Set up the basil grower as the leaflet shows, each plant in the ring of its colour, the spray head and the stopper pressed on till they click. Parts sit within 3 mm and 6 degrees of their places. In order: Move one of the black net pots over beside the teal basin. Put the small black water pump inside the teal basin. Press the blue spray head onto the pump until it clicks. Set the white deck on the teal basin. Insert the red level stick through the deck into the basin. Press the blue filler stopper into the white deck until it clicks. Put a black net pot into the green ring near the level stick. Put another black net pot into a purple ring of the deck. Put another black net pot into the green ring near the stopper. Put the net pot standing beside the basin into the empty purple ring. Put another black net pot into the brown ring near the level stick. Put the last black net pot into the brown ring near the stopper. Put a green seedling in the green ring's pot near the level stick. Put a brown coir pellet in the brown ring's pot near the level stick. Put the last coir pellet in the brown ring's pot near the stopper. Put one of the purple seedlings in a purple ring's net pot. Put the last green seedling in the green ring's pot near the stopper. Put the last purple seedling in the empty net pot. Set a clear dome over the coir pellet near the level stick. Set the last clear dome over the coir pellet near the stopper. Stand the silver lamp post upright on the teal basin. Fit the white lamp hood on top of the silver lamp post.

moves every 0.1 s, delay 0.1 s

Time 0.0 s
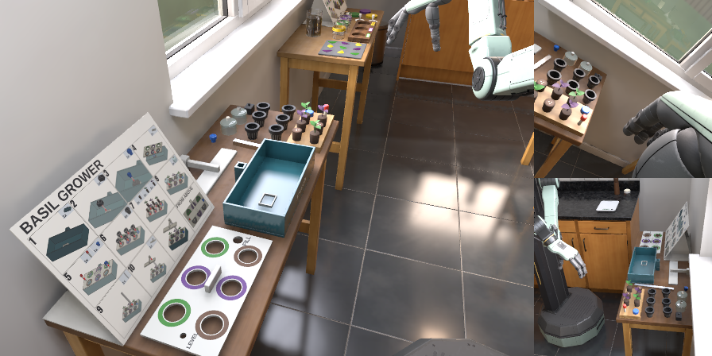C537 R611604556500600500414500552115t519487648i527625649m505626650r484626645e638600477

hold
R493501499500499500500
R482503498500497500500
R470505493500494500500
R460508486500492500500
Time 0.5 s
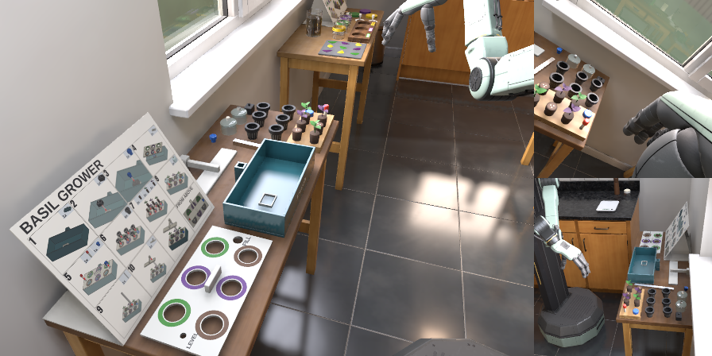C537 R606605555500600500413500549115t519487648i527625649m505626650r484626645e637600477

R455510480500491500500
R455510475500490500500
R457511472500490500500
R458511470500490500500
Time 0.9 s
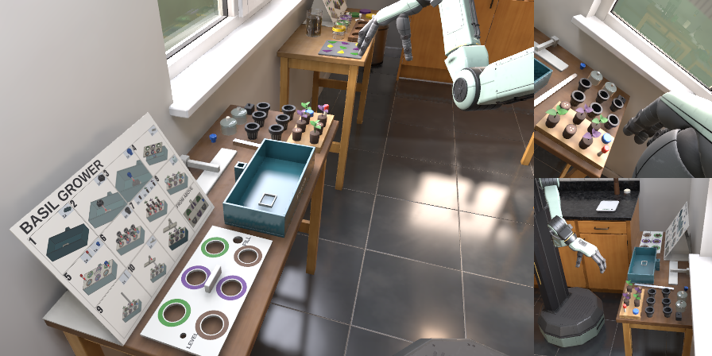C537 R586609546500600500406500535115t519487648i527625649m505626650r484626645e627604473

R459512468500490500500
R460512467499490501500
R461512466499491501500
R462512466500491500500
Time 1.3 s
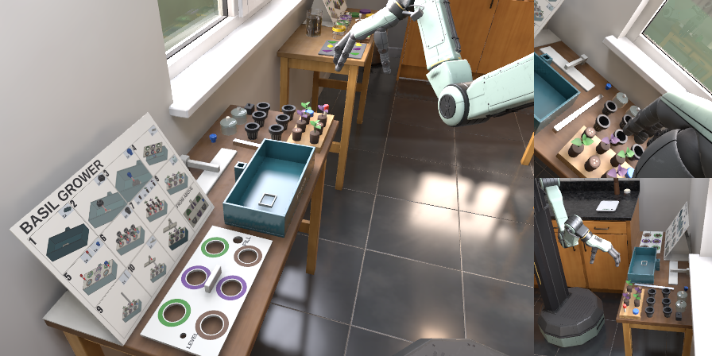C537 R568615531500600500402500521115t519487648i527625649m505626650r484626645e618610466

R462512465500490500500
R463512464499490501500
R463512464499490501500
R464512464500490500500
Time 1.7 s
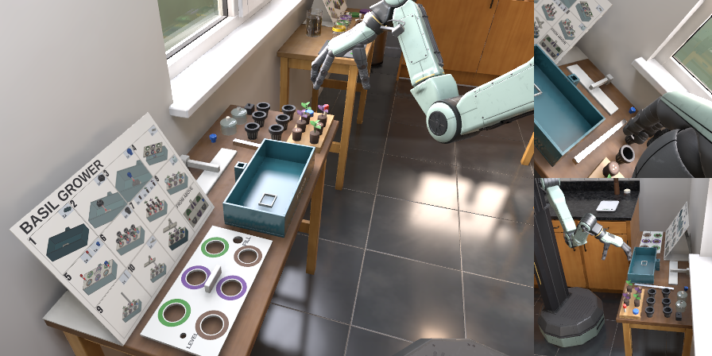C537 R551620516500600500400500506115t519487648i527625649m505626650r484626645e609616458

R464512463500490500500
R464511463499491501500
R465511462499491500500
R465510462500490500500
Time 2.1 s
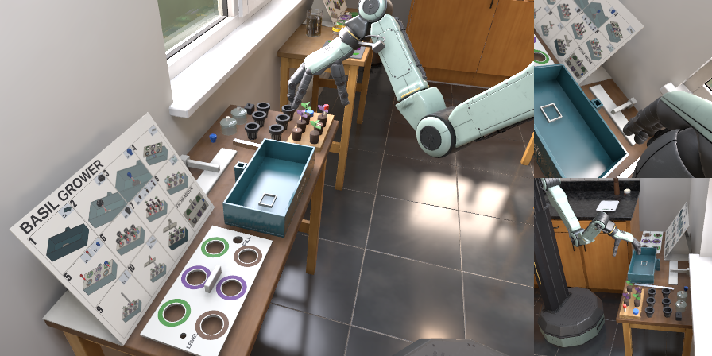C537 R535626499500600500400500491115t519487648i527625649m505626650r484626645e602619450

R465509461500490501500
R466509460499490501500
R467508460499490500500
R468506459500490500500
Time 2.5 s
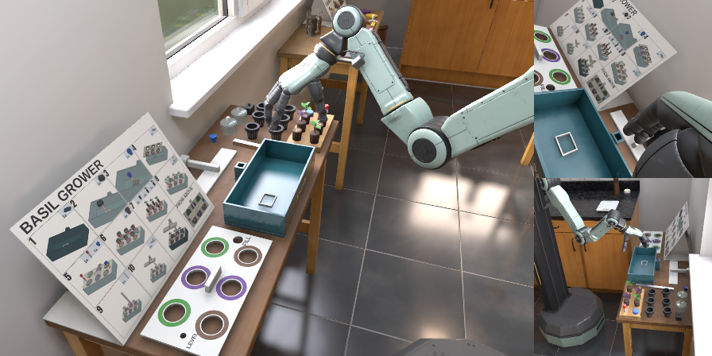C537 R519630481501600500403501475115t519487648i527625649m505626650r484626645e595621442

R468504458500490501500
R468503458499491501500
R470501457499491501500
R471500456500490501500
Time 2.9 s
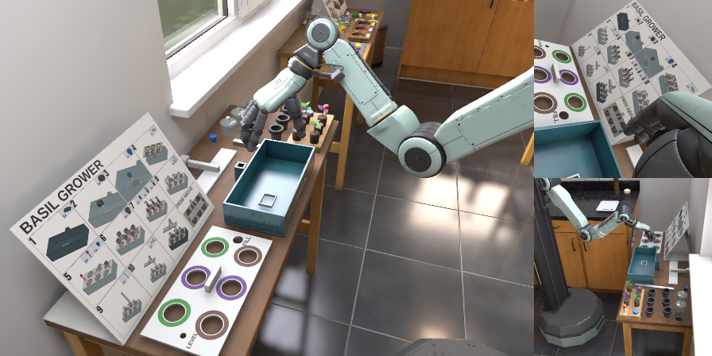C537 R506632465501600500407501463115t519487648i527625649m505626650r484626645e587621434

R472498455500490501500
R474496454500491500500
R476494454500491500500
R478491453499490501500
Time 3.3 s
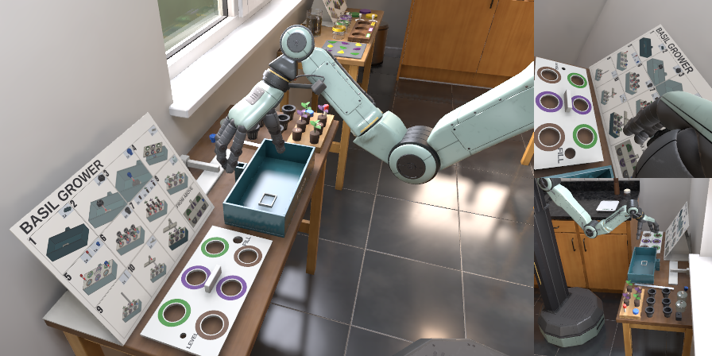C537 R492631442501600501415501447115t519487648i527625649m505626650r484626645e579619427

R482489456499491501500
R486488461499492500500
R490489470499494500500
R494492480500497501500
